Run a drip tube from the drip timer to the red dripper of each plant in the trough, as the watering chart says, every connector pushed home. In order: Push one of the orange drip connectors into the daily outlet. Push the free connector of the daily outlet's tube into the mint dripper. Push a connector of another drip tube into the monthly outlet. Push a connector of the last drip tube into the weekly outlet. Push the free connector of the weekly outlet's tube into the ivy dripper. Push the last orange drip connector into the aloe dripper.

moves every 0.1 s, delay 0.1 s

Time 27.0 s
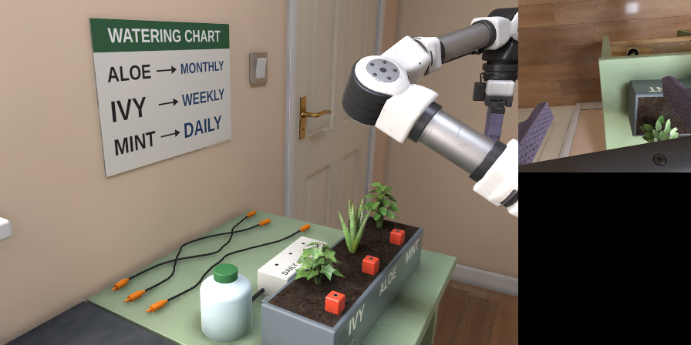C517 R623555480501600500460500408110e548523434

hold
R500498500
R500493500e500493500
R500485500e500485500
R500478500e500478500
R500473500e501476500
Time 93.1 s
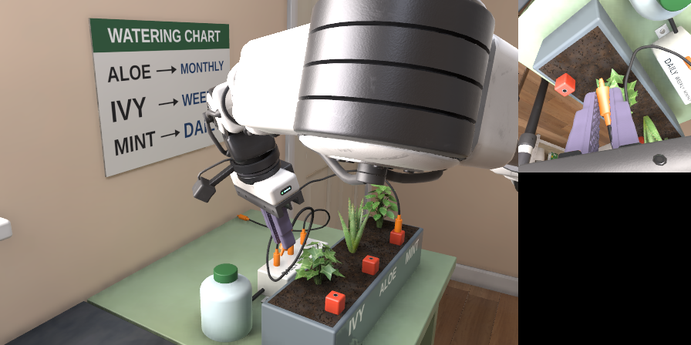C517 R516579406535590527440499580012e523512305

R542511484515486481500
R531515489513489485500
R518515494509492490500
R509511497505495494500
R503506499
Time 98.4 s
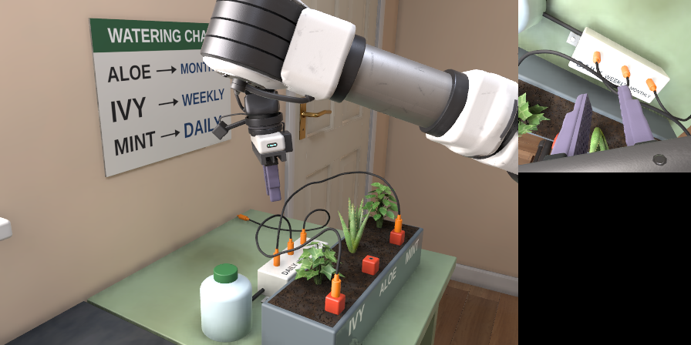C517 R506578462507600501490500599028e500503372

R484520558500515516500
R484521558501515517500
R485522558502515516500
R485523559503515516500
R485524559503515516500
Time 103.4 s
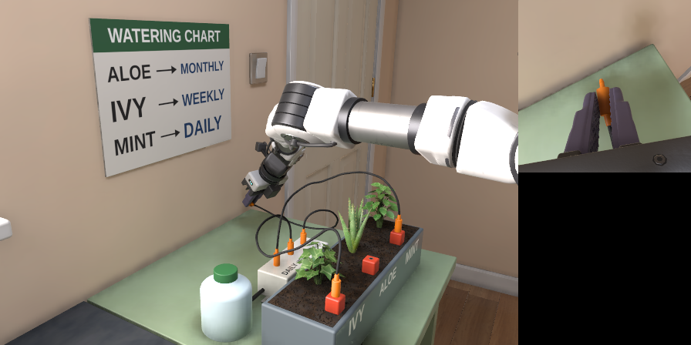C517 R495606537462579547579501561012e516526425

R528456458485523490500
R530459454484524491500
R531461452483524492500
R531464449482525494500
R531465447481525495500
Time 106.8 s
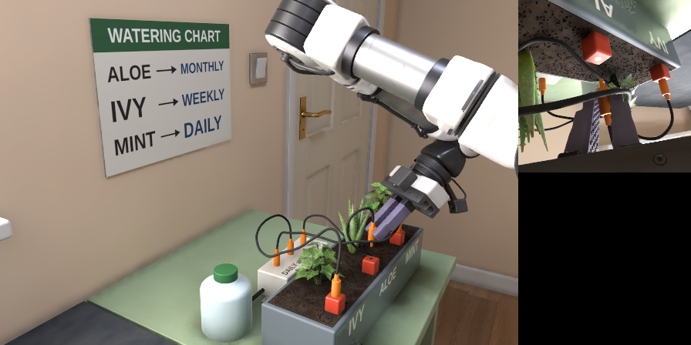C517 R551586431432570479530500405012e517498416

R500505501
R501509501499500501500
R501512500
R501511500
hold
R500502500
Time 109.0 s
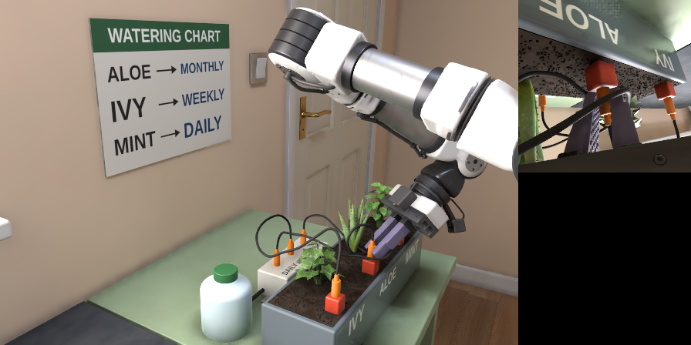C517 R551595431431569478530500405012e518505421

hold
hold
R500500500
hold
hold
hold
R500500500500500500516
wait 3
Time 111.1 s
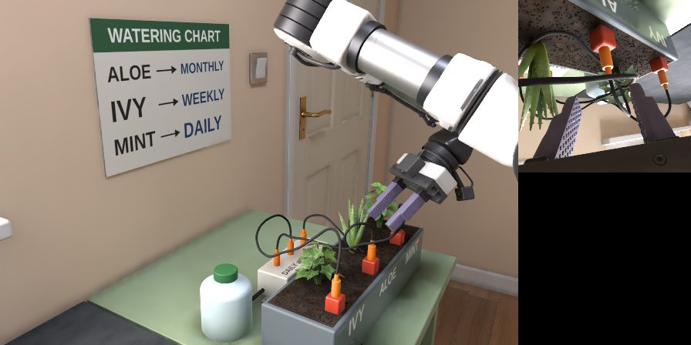C517 R554576435432570478530500405060e520493415

R487461508
R489468507499500501506
R492478505
R495487503
hold
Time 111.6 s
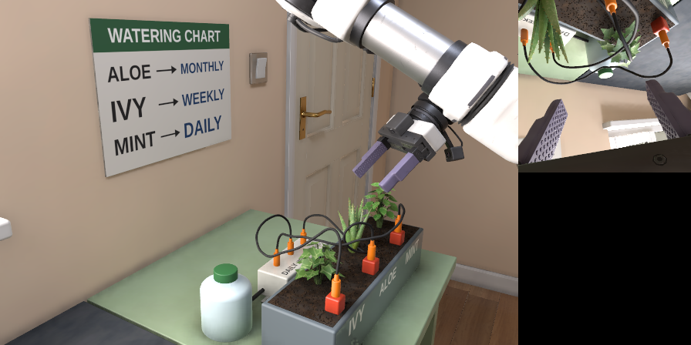C517 R549562438432569478530499405080e519485406

hold
hold
hold
R500500500
hold
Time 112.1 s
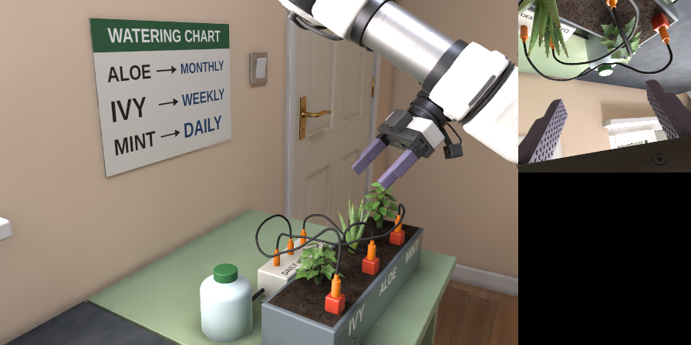C517 R549561438431569478530499405080e519485406

hold
hold
hold
hold
hold
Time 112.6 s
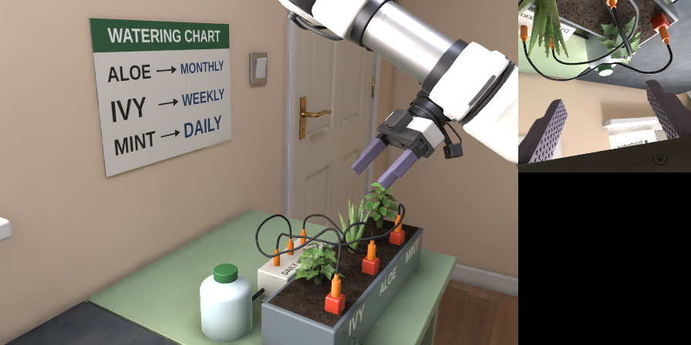C517 R549561438431569478530499405080e519485406

done
